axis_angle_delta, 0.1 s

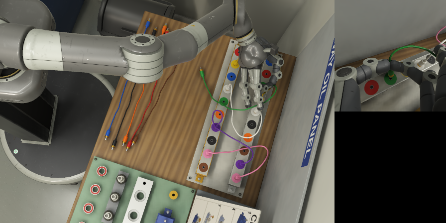R 845 69 70, 58 -59 -56, -64 -76 14, 0, tips 0 -12 159, 30 95 177, 0 7 161, -30 94 176. Base. Camera 543 -364 1408, -2 23 -97, 99 10 0

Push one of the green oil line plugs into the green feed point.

position: 0.0 0.1 -0.8; thumb: 0.0 0.5 -0.3; index: 0.0 0.0 0.0; middle: 0.0 -0.9 -0.5; ring: 0.0 0.1 0.0
base: 0.0 0.0 0.0
